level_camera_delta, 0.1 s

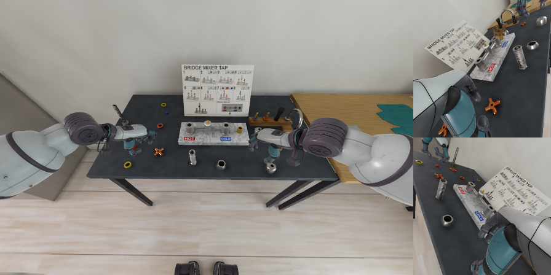R 233 509 317, 0 100 1, -54 -1 84, 56, tips 22 20 153, 34 96 154, 9 96 154. L -291 541 369, 1 100 2, -65 3 -76, 22, tips 24 -29 133, 25 -88 135, 8 -54 92. Base. Head 1 52. Camera 1408, 0 78 62, 100 0 0

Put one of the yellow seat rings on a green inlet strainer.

R500500500500500500499t500500500i500500500m500501500 L454510478500497500501t500500500i500500500m500500500 B500500500
